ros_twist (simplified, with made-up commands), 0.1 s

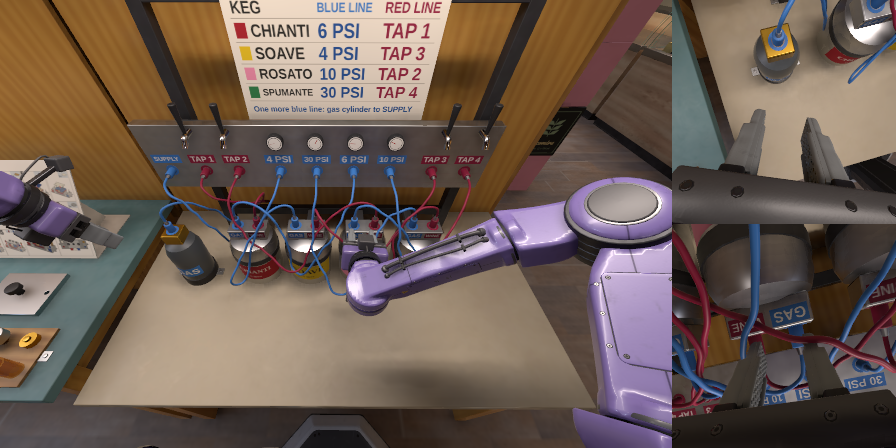R 538 -57 237, 92 -2 -40, 5 100 7, 38. L 456 478 329, 31 -15 -94, -42 -91 1, 38. Base. Head 1 48. Camera 129 2 738, 67 1 -74, 1 -100 0

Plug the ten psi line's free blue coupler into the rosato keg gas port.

right_twist: {linear: {x: -0.112, y: -0.119, z: -0.026}, angular: {x: 0.57, y: 0.82, z: -0.61}}
right_gripper: {position: 0.038}
left_twist: {linear: {x: 0.000, y: 0.000, z: 0.000}, angular: {x: 0.00, y: 0.00, z: 0.00}}
left_gripper: {position: 0.038}
cmd_vel: {linear: {x: 0.000, y: 0.000}, angular: {z: 0.00}}
head: {pan: 0.00, tilt: 0.00}
